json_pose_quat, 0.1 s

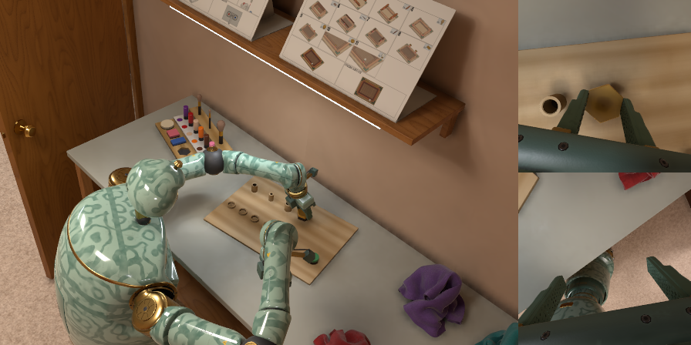R 418 -232 199, 0 0 -100, 0 -100 0, 110. L 684 146 50, 33 8 -94, 24 -97 0, 44. Base. Camera 25 -1054 1413, 28 70 -66, 94 -33 5
{"right": {"position": [0.418, -0.232, 0.199], "rotation": [0.000, -1.000, 0.000, 0.001], "gripper": 0.110}, "left": {"position": [0.684, 0.146, 0.050], "rotation": [0.020, -0.978, -0.120, -0.171], "gripper": 0.044}, "base": [0.000, 0.000, 0.000]}

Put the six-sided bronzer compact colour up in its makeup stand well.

{"left": {"position": [0.672, 0.164, 0.082], "rotation": [0.020, -0.977, -0.120, -0.173], "gripper": 0.034}}
